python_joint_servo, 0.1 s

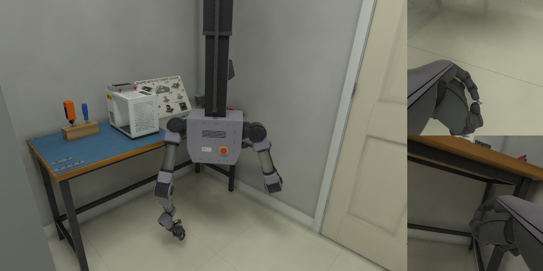R joints -7 21 136 62 -65 -6, 418 -140 552, 13 60 -79, 75 46 47, 0, tips 33 78 95, 26 110 121, 5 40 64, -11 38 58, -27 36 55. L joints -41 6 76 70 -25 -44, -12 192 75, -26 -47 -84, -95 -1 31, 0, tips 15 -36 108, 22 -54 109, 5 -43 71, -11 -41 62, -27 -38 57. Torso joints 23. Base. Camera -1263 -91 1353, 92 11 -38, 13 -99 1
right.servo_j([-0.121, 0.366, 2.379, 1.087, -1.141, -0.104])
right.gripper.move(0.000)
right.move_thumb(0.033, 0.078, 0.095)
right.move_index(0.026, 0.110, 0.121)
right.move_middle(0.005, 0.040, 0.064)
right.move_ring(-0.011, 0.038, 0.058)
right.move_little(-0.027, 0.036, 0.055)
left.servo_j([-0.722, 0.100, 1.318, 1.225, -0.443, -0.774])
left.gripper.move(0.000)
left.move_thumb(0.015, -0.036, 0.108)
left.move_index(0.022, -0.054, 0.109)
left.move_middle(0.005, -0.043, 0.071)
left.move_ring(-0.011, -0.041, 0.062)
left.move_little(-0.027, -0.038, 0.057)
torso.move(0.023)
base.move(0.000, 0.000, 0.000)

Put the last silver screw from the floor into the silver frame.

right.servo_j([-0.118, 0.366, 2.377, 1.086, -1.143, -0.104])
right.move_little(-0.027, 0.035, 0.055)
left.servo_j([-0.754, 0.104, 1.339, 1.234, -0.453, -0.762])
left.move_thumb(0.016, -0.038, 0.108)
left.move_index(0.022, -0.053, 0.109)
